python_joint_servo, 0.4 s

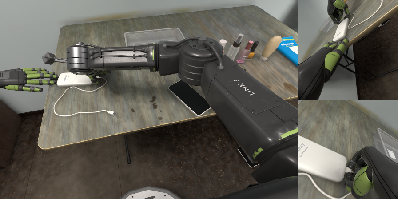R joints 85 -1 -94 72 46 -82 97, 581 75 738, 7 7 -99, 95 -30 5, 1, tips 14 36 105, 18 58 107, 7 45 63, -10 43 56, -22 42 51. L joints 68 41 -61 37 120 -80 -96, 595 329 705, 14 -21 -97, -17 96 -23, 31, tips 56 -104 75, 26 -143 98, 9 -157 95, -18 -145 98, -40 -123 85. Torso joints 229. Camera 96 -15 1191, 60 -14 -79, -23 -97 0
right.servo_j([1.476, -0.014, -1.640, 1.251, 0.796, -1.433, 1.695])
right.gripper.move(0.001)
right.move_thumb(0.014, 0.036, 0.105)
right.move_index(0.018, 0.058, 0.107)
right.move_middle(0.007, 0.045, 0.063)
right.move_ring(-0.010, 0.043, 0.056)
right.move_little(-0.022, 0.042, 0.051)
left.servo_j([1.191, 0.723, -1.069, 0.653, 2.097, -1.399, -1.668])
left.gripper.move(0.031)
left.move_thumb(0.056, -0.104, 0.075)
left.move_index(0.026, -0.143, 0.098)
left.move_middle(0.009, -0.157, 0.095)
left.move_ring(-0.018, -0.145, 0.098)
left.move_little(-0.040, -0.123, 0.085)
torso.move(0.229)

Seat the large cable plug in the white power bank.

right.servo_j([1.477, -0.017, -1.640, 1.249, 0.797, -1.435, 1.693])
right.gripper.move(0.000)
right.move_thumb(0.015, 0.039, 0.103)
right.move_index(0.019, 0.054, 0.105)
right.move_little(-0.021, 0.041, 0.052)
left.servo_j([1.200, 0.734, -1.070, 0.678, 2.091, -1.403, -1.651])
left.gripper.move(0.033)
left.move_index(0.026, -0.144, 0.095)
left.move_middle(0.006, -0.158, 0.095)
left.move_ring(-0.018, -0.145, 0.097)
